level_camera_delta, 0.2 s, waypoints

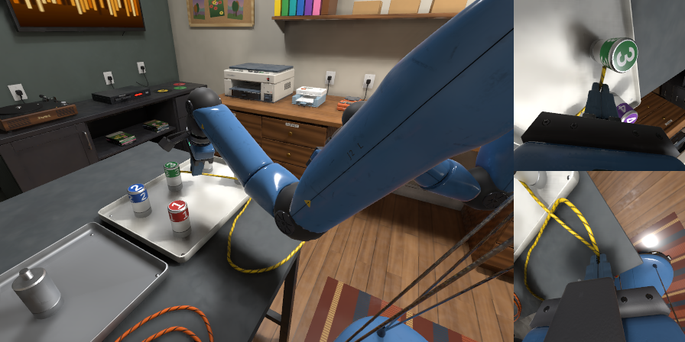R 139 374 539, -39 92 9, 78 27 56, 5. L -173 352 612, -25 92 30, -43 -39 82, 5. Base. Camera 1223, 0 50 86, 100 0 0

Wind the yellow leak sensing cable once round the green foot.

R500500500500500500495 L500500500500500500495 B500500500
